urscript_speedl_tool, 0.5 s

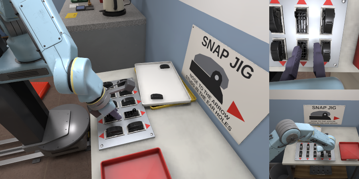R -64 381 293, 41 91 10, 44 -10 -89, 27. Camera 442, -1 68 74, 100 2 0

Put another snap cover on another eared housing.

speedl(in_tool([0.180, -0.097, 0.055, 0.08, -0.11, -1.45]), a=5)
rq_move(160)
